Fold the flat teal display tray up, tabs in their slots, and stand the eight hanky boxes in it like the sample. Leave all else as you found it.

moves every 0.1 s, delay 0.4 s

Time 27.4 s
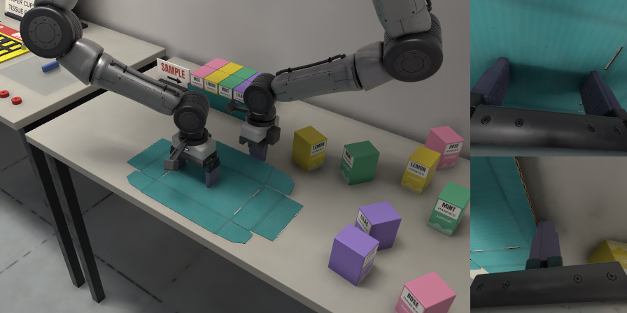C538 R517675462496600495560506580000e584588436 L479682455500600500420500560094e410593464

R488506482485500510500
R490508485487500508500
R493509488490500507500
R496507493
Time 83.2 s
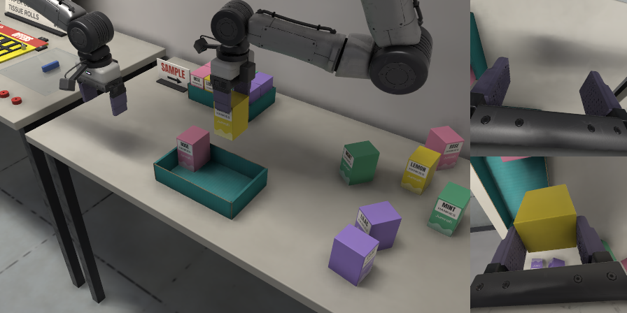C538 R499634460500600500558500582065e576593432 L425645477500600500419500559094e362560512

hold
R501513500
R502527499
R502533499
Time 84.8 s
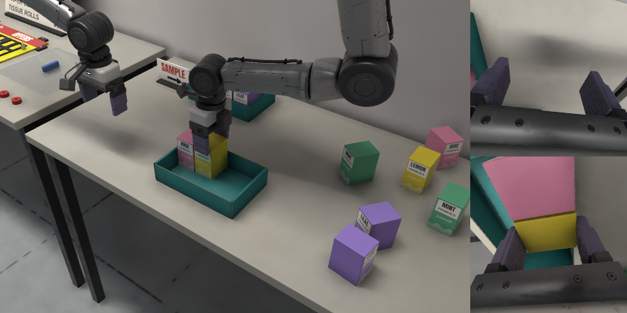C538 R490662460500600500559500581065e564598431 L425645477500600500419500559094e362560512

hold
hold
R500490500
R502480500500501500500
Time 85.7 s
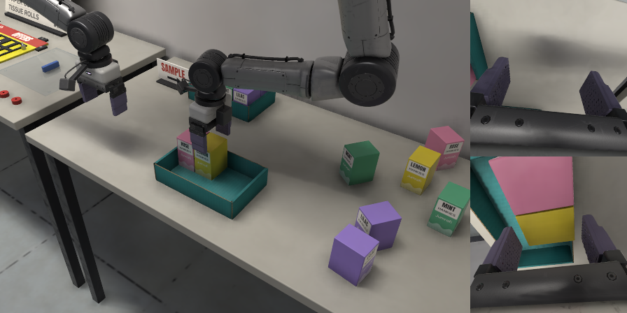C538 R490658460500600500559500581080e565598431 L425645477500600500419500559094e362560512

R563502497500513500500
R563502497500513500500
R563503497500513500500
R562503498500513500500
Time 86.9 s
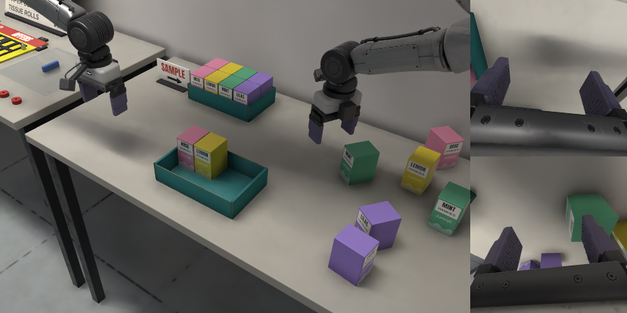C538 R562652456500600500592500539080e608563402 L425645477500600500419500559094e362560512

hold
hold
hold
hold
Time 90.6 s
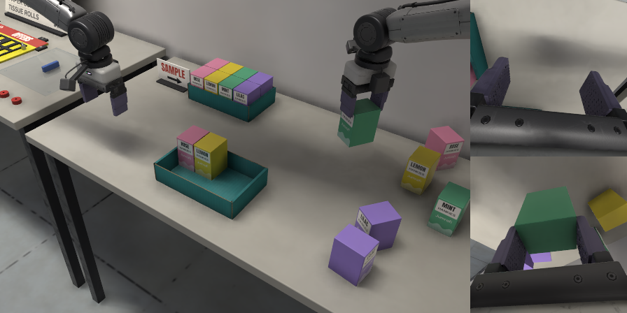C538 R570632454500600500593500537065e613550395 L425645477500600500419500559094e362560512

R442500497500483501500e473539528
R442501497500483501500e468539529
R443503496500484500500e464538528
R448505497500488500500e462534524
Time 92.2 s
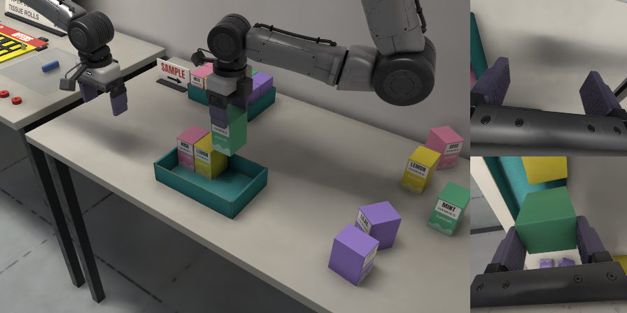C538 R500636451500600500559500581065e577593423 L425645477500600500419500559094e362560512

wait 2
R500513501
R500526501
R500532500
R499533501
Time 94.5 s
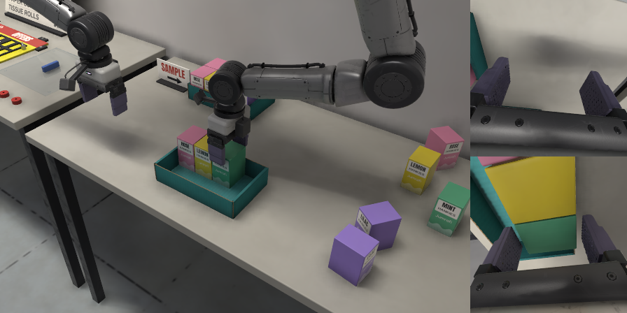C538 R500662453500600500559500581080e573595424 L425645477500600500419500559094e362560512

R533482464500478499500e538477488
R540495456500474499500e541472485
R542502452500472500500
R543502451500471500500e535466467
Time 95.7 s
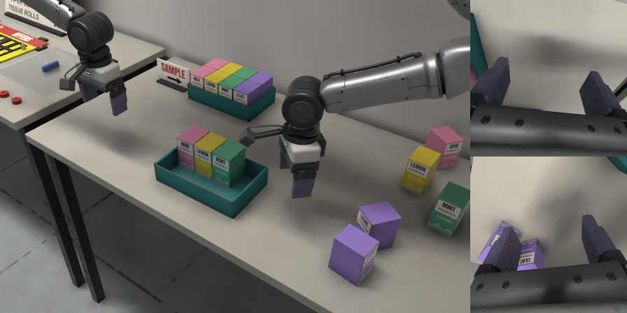C538 R533651415500600500484500599080e604564394 L425645477500600500419500559094e362560512

R524501472500484500500
R508500491
R499500500500499500500
R499500501
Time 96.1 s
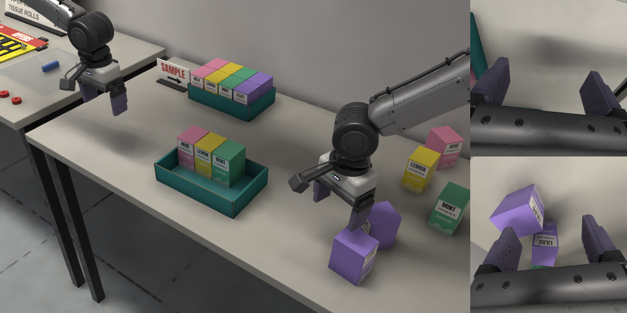C538 R553652391500600500440500580080e607546379 L425645477500600500419500559094e362560512

hold
R500502501500501500497
R500511501
R500520501500501500500
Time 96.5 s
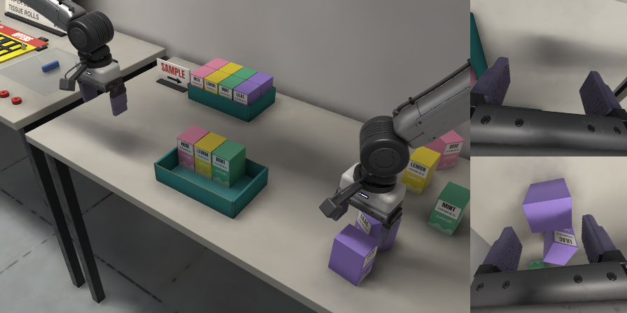C538 R559653384500600500428500570080e608541376 L425645477500600500419500559094e362560512

R499521501500501500500
R500517500500501500497
R501511500
R500506500500500500497
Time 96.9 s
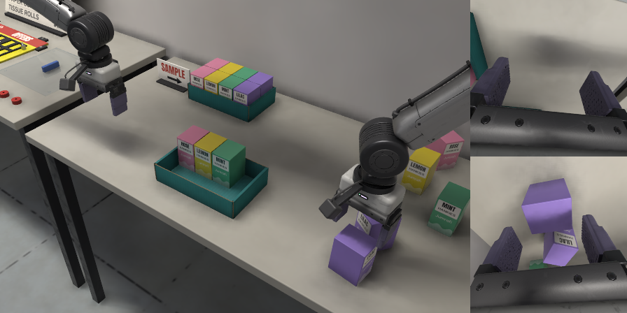C538 R560654384500600500429500570080e608543377 L425645477500600500419500559094e362560512

R499503500
R500501500500500500497
hold
R500500500500500500497
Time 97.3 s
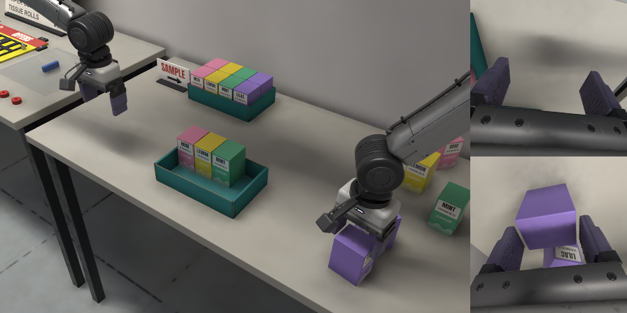C538 R560662384500600500430500571074e606549379 L425645477500600500419500559094e362560512

hold
R500500500500500500497
hold
R500499500
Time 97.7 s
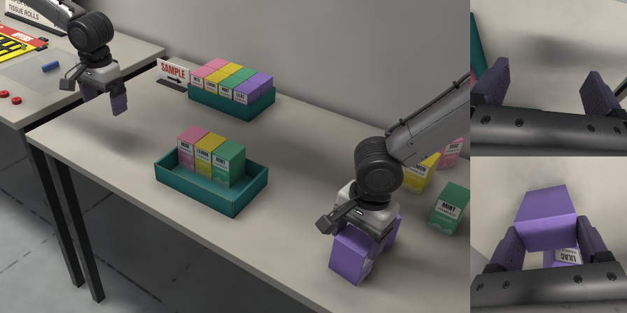C538 R559663384500600500430500571068e606549379 L425645477500600500419500559094e362560512

R500491500
R500481500
R500467499
R500455500
R500450501
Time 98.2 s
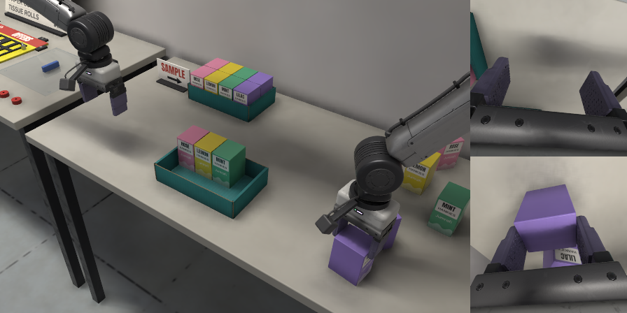C538 R559662384500600500430500571065e606549379 L425645477500600500419500559094e362560512

R498452504500502500500
R488461514500511500500
R478473526500522500500
R469487537501531500500
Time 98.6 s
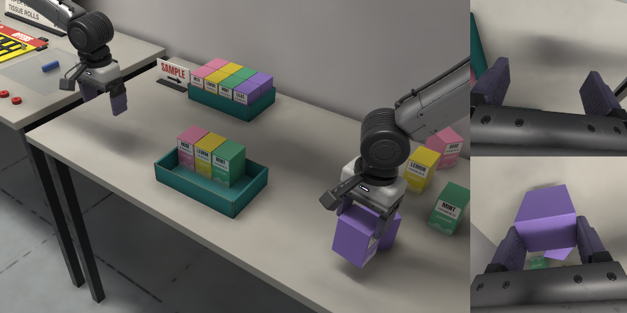C538 R559646384500600500430500571065e608538374 L425645477500600500419500559094e362560512

R464497542500536500500
R462500544500537500500
R462500545500537500500
R462500544500537500500
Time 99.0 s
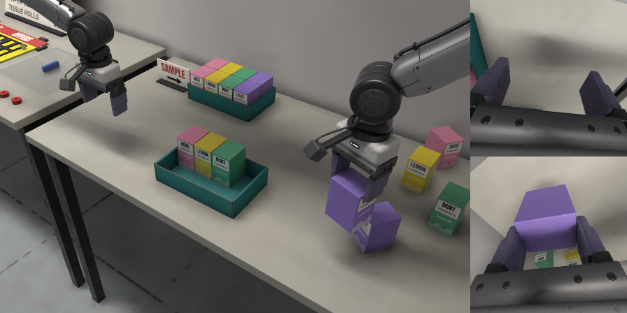C538 R553631392500600500447500585065e608528370 L425645477500600500419500559094e362560512

R462501544500537500500
R463502544500537500500
R463502543500535500500
R466505539500525500500
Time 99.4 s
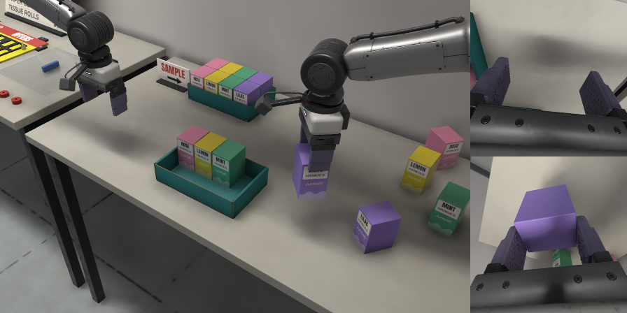C538 R537631411500600500500500600065e606549379 L425645477500600500419500559094e362560512

R470507535501514500500
R473510533501506500500
R476510529
R485506517e487514519
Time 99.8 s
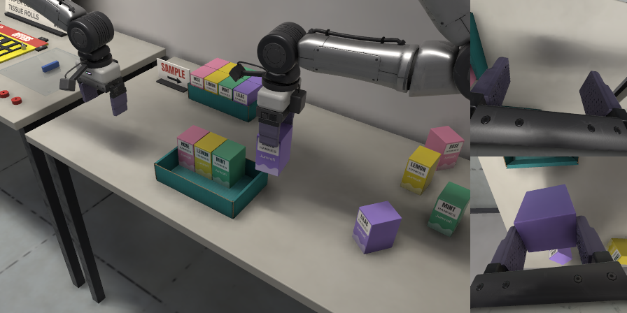C538 R521632430500600500550500586065e594573389 L425645477500600500419500559094e362560512

R496502506500500500500
hold
hold
R502513498
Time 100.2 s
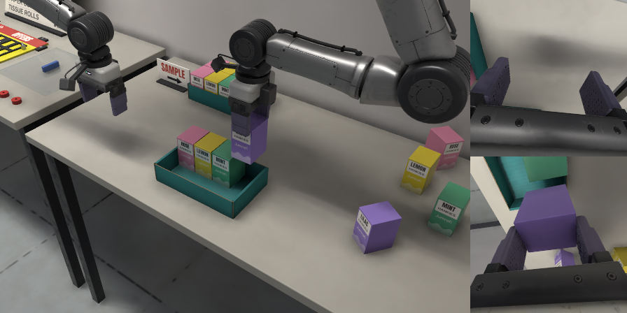C538 R510636444500600500558500582065e581587399 L425645477500600500419499559094e362560512

R503526497
R502533498
R499533501
R499532503
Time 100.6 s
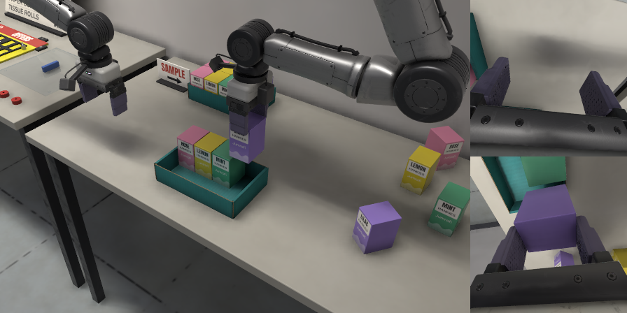C538 R510637444500600500558500582065e580588402 L425645477500600500419500559094e362560512

R501529503
R502524503
R501518502
R500512501
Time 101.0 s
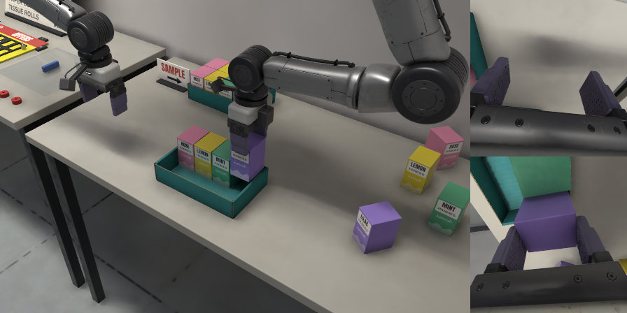C538 R511651444500600500558500582065e579589401 L425645477500600500419500559094e362560512

R500507500500500500515
R500503500
hold
hold
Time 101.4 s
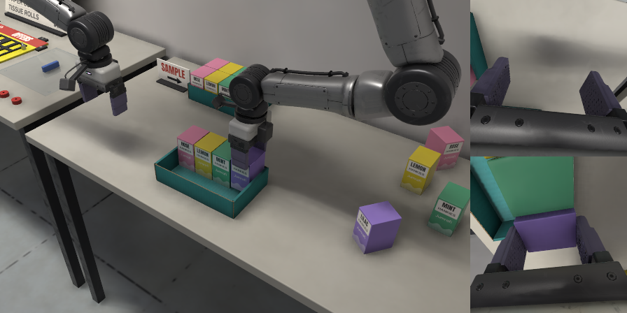C538 R511661445500600500558500582065e577590403 L425645477500600500419500559094e362560512

hold
hold
hold
hold
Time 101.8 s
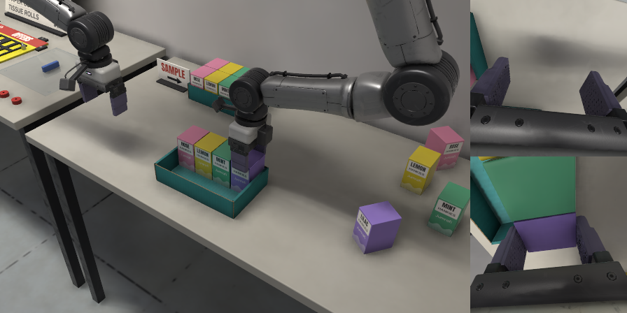C538 R511662445500600500558500582067e577590403 L425645477500600500419500559094e362560512

R501490500
R503480501500502500500
R513472503500507500500e514491495
R526471506500514500500e521485492
R543482509500523500500
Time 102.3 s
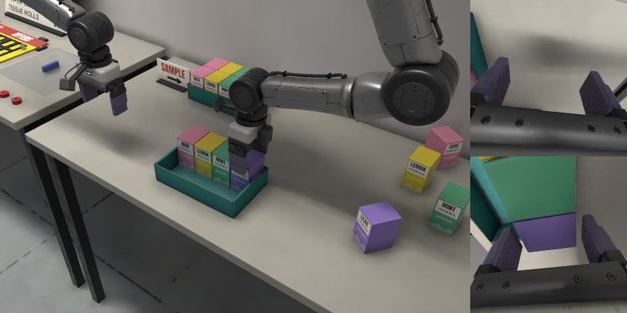C538 R511662445500600500558500582080e577590403 L425645477500600500419500559094e362560512

R554495512500529500500
R558501513500531500500
R558502513500532500500
R558502513500532500500
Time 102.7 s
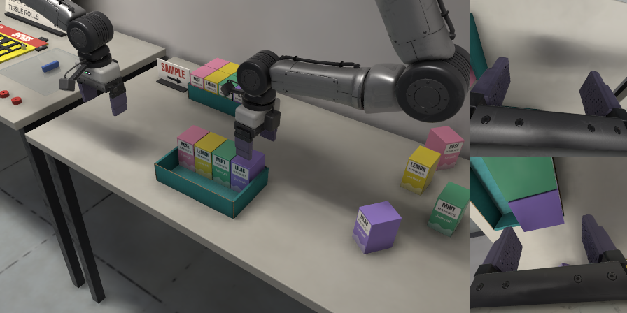C538 R517651446500600500566500575080e582587400 L425645477500600500419500559094e362560512

R558502513500532500500
R558502513500531500500
R558501512500531500500
R558501512500532499500
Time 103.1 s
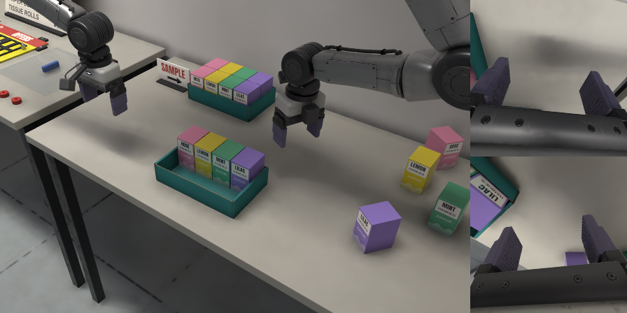C538 R541650451500600500592500538080e592576393 L425645477500600500419500559094e362560512

R557502513500532499500e511488502
R557502513500531500500
R558501513500531500500
R558501512500531500500
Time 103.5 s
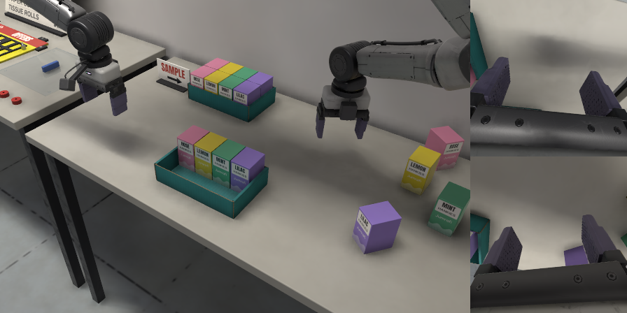C538 R566651456499600500600501491080e599569390 L425645477500600500419500559094e362560512

R557501512500531499500
R557502513500531499500
R557502513500532500500
R557501513500532500500
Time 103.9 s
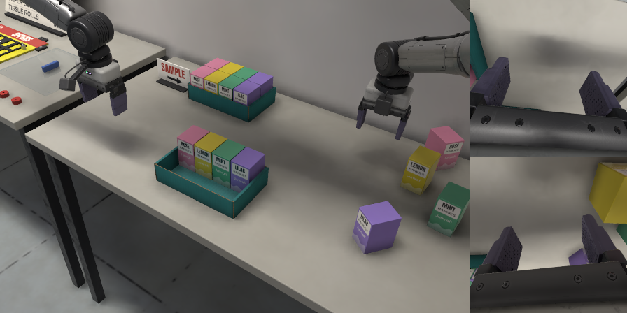C538 R592652461499600500584500446080e603564391 L425645477500600500419500559094e362560512

R555501512500529499500
R540501509500517499500
R523500505500506499500
R510500502
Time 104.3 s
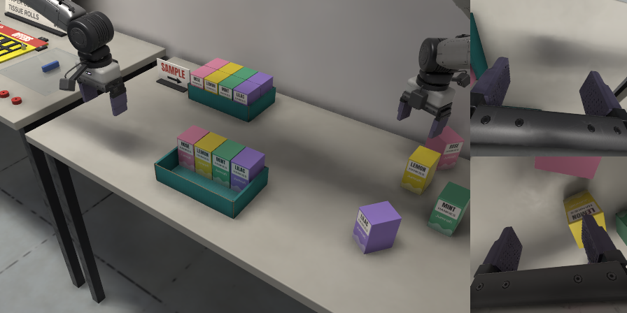C538 R616652466499600500550500413080e604565397 L425645477500600500419500559094e362560512

hold
R500500500500499500500
hold
hold
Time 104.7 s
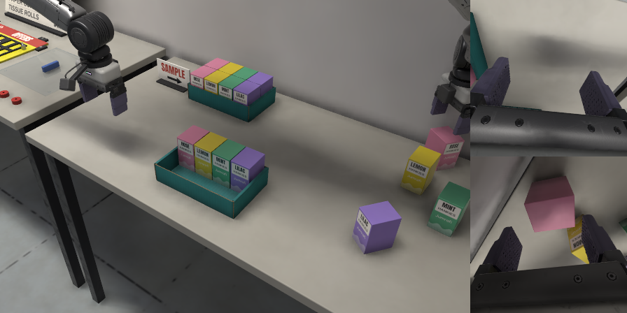C538 R634653470500600500523500403080e605567404 L425645477500600500419500559094e362560512

R499511499500500500497
R499521498
R498522498500499500500
R500517499500499500497
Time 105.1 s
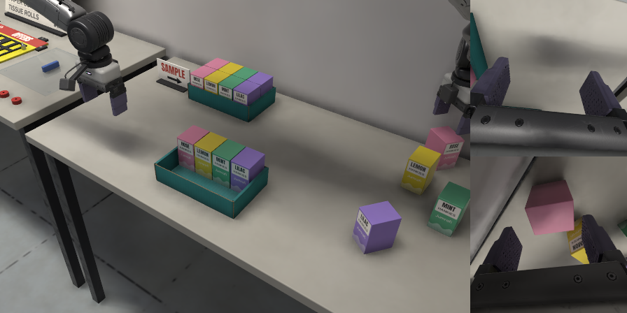C538 R635653470500600500524500403080e605568405 L425645477500600500419500559094e362560512

R501511500
R500506500500500499497
R500503500
R500501499500500500497
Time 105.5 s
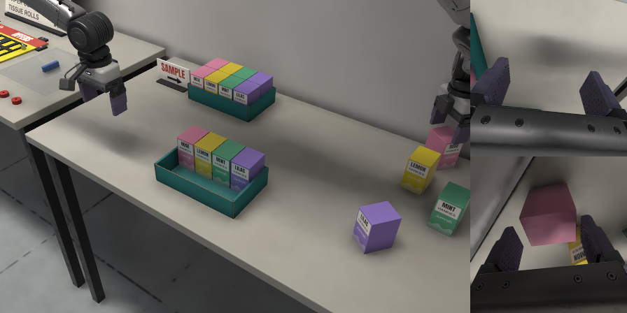C538 R635659469500600500524500403077e603571407 L425645477500600500419500559094e362560512

R500500500
R500500500500500500497
R500500500
R500500500500500500497
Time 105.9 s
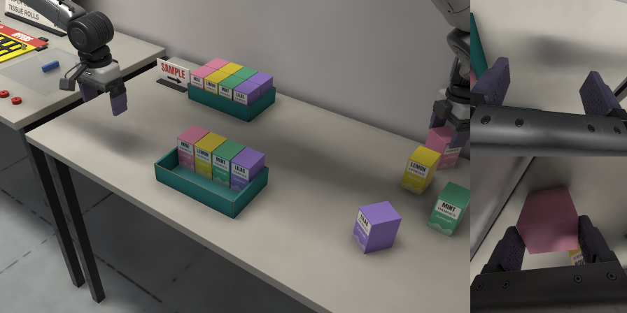C538 R635663469500600500525500403068e602572409 L425645477500600500419500559094e362560512

hold
R500499500
R500491500
R500481500
R501465500
R500452500e516475480
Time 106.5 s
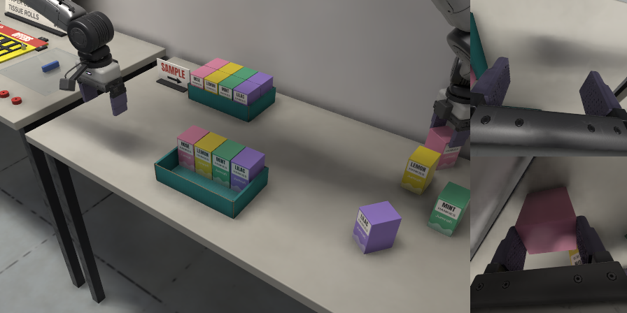C538 R635663469500600500525500403065e602572409 L425645477500600500419500559094e362560512

R498447499e516471479
R493449499500499501500e513473480
R474462498500489501500
R454478495500479500500
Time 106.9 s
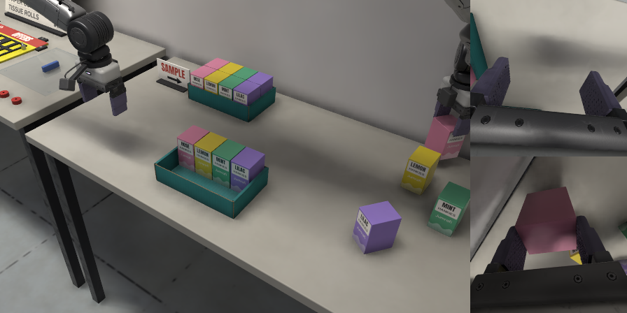C538 R635654469500600500525500403065e604568405 L425645477500600500419500559094e362560512

R442491493500474500500
R438498493500473501500
R438500493500473501500
R438500493500473500500
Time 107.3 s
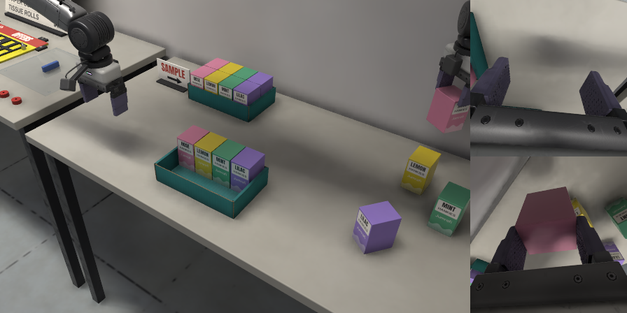C538 R628633469500600500535500406065e610557396 L426645477500600500419500559094e362560512

R438501493500474500500
R438501493500474501500
R439500493499473501500
R439500493499473500500
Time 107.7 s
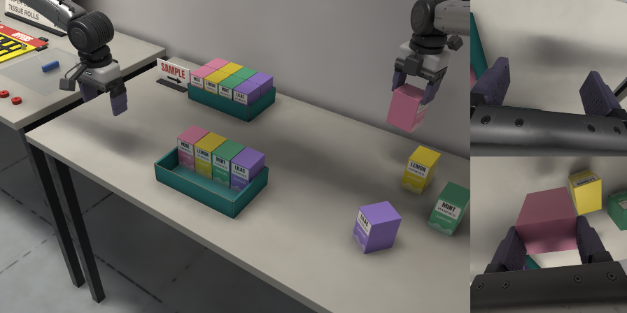C538 R601631466500600500569500427065e608556390 L425645477500600500419500559094e362560512

R439500493500474500500
R439500493500474501500
R439500493500473501500e483526516
R439500494500473500500e481528519
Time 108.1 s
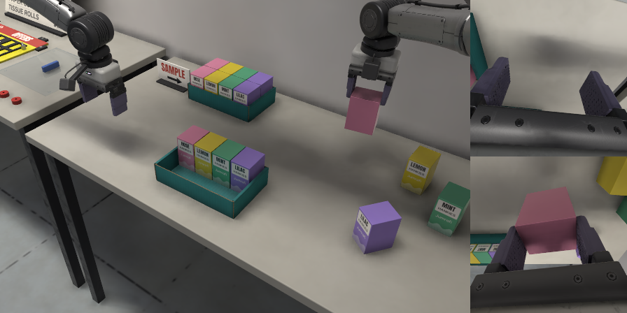C538 R575631463500600500592500460065e605561390 L425645477500600500419500559094e362560512

R439500494500474500500
R438500493500474500500
R438500492500474501500
R439500493500474501500
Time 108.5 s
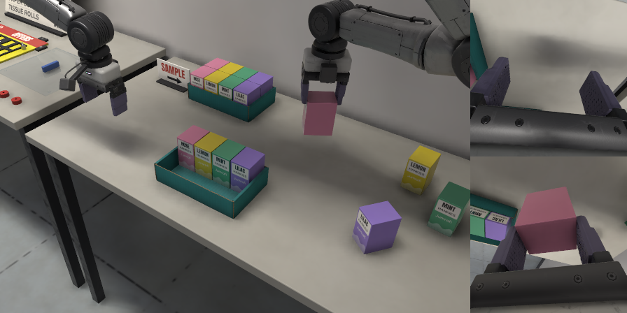C538 R548631461500600500600500500065e598572395 L425645477500600500419500559094e362560512

R440500493499474500500
R439499493499474500500e462525532
R439500493500473501500
R440502493500474501500
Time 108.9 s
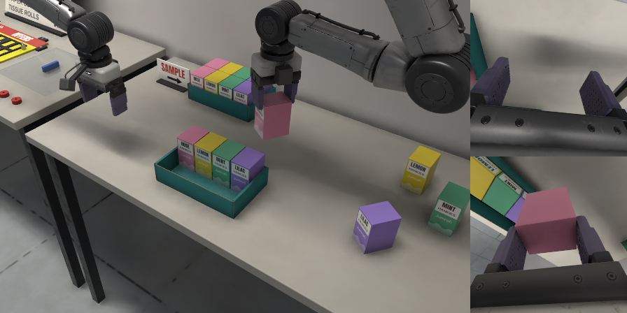C538 R521631458500600500592500538065e586585404 L425645477500600500419500559094e362560512

R444505493500481500500
R449507494500488500500
R454509495
R460510495500498501500
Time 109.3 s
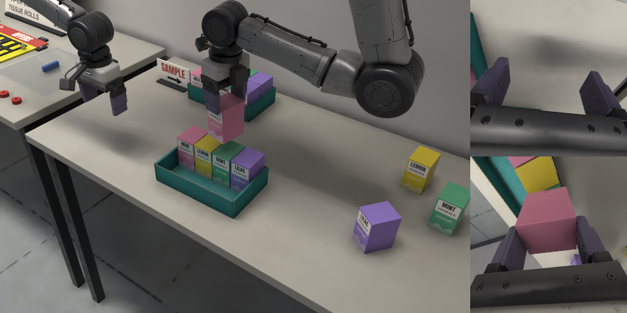C538 R498631456500600500573500568065e570596418 L425645477500600500419500559094e362560511

R476507497
R492502499
R501500500
hold
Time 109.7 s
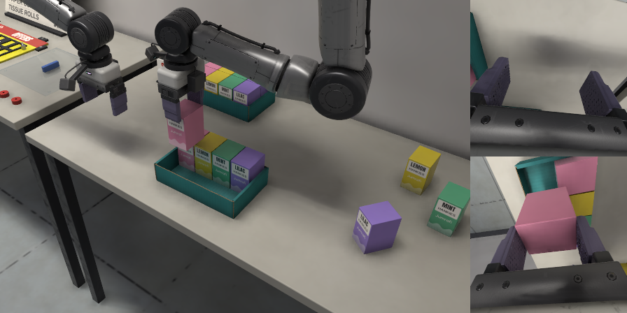C538 R473635453500600500558500582065e551602425 L425645477500600500419500559094e362560512

R500502500
R500513501
R500525501e502500502
R500531501500500499500e502500502
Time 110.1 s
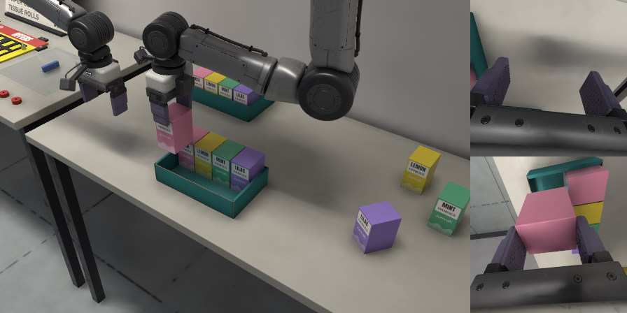C538 R469636453500600500557500582065e545603425 L425645477500600500419500559094e362560512

R501531502501500499500e500500501
R498529501503500498500e496501500
R496526499505500497500
R495522499506500497500
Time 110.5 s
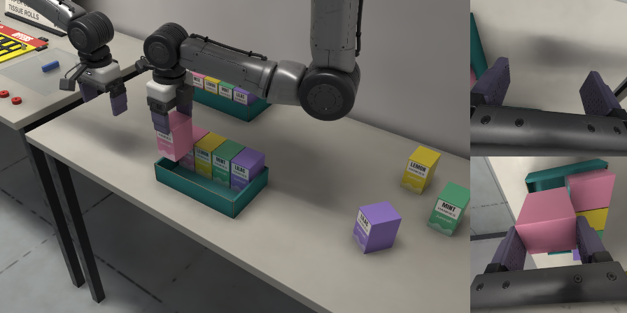C538 R469644453500600500557500582065e546603426 L425645477500600500419500559094e362560512

R497518500505500497500
R498513500503500498500
R499508499501500499505
R500504499
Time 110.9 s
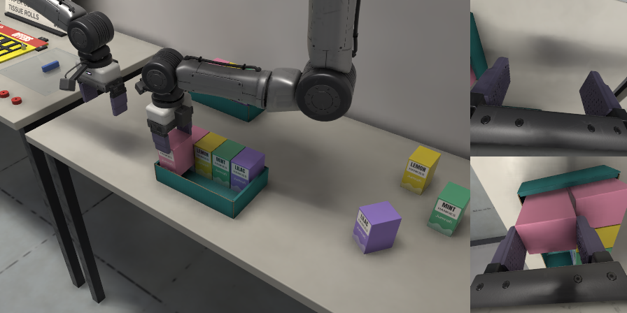C538 R468655453503600504557495582065e544603426 L425645477500600500419500559094e362560512

hold
R500501500500500500500
hold
hold
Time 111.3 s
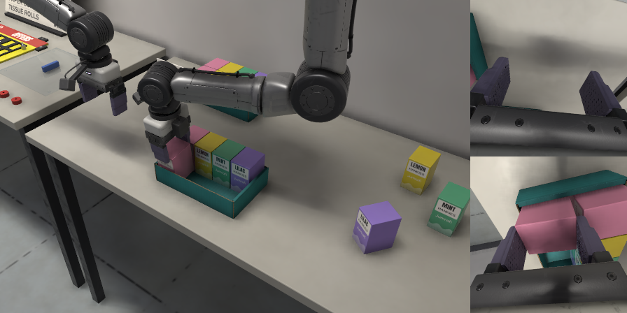C538 R467661453506599509557489581065e542603425 L425645477500600500419500559094e362560512

R500497500
R500492499
R500485499
R503480500500500500510
R520478500
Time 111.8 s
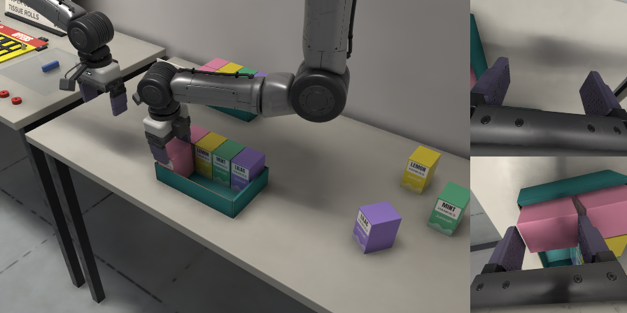C538 R467661453507599509557489581070e541603425 L425645477500600500419500559094e362560512

R539480500499501500500e539494497
R555489499499501501500e552489494
R561498499499501501500e558484490
R564501498499501501500e558480487
